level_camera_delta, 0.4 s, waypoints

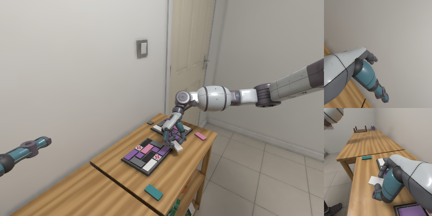R 81 543 635, 26 84 -48, -88 0 -47, 13, tips 25 33 134, 26 80 135, 9 54 80. L -299 213 239, -5 9 99, 100 -8 6, 119, tips 21 13 152, 30 -130 154, 6 -130 154. Camera 596, 1 46 89, 100 -2 0

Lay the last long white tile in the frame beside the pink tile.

R454500518501534501487t500506498i501493497m500502498 L500500500t500500500
